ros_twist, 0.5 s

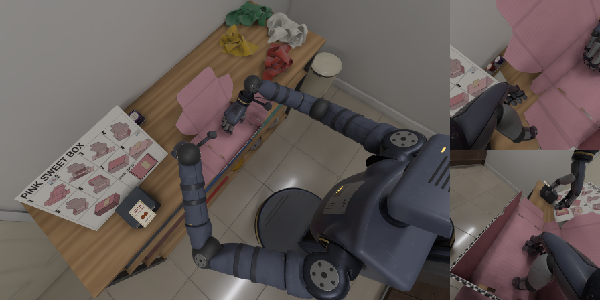R 592 -66 877, 1 0 -100, 8 100 1, 59, tips 15 9 124, 21 82 125, 4 83 125, -12 85 122, -28 87 110. L 616 185 954, -17 1 -99, -98 14 17, 60, tips 15 -10 124, 21 -84 125, 4 -85 125, -12 -85 121, -27 -87 109. Base. Camera 311 287 1749, 26 -25 -93, -76 -65 -4

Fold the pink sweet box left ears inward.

right_twist: {linear: {x: 0.000, y: 0.000, z: 0.000}, angular: {x: 0.00, y: 0.00, z: 0.00}}
right_gripper: {position: 0.062}
right_thumb: {thumb_x: 0.000, thumb_y: 0.000, thumb_z: 0.000}
right_index: {index_x: -0.001, index_y: 0.005, index_z: -0.001}
right_middle: {middle_x: 0.000, middle_y: 0.000, middle_z: 0.000}
right_ring: {ring_x: 0.000, ring_y: 0.000, ring_z: 0.000}
right_little: {little_x: 0.000, little_y: 0.000, little_z: 0.000}
left_twist: {linear: {x: 0.001, y: 0.000, z: -0.023}, angular: {x: 0.04, y: 0.03, z: 0.35}}
left_gripper: {position: 0.060}
left_thumb: {thumb_x: 0.000, thumb_y: 0.000, thumb_z: 0.000}
left_index: {index_x: 0.000, index_y: 0.000, index_z: 0.000}
left_middle: {middle_x: 0.000, middle_y: 0.000, middle_z: 0.000}
left_ring: {ring_x: 0.000, ring_y: 0.000, ring_z: 0.000}
left_little: {little_x: 0.000, little_y: 0.000, little_z: 0.000}
cmd_vel: {linear: {x: 0.000, y: 0.000}, angular: {z: 0.000}}
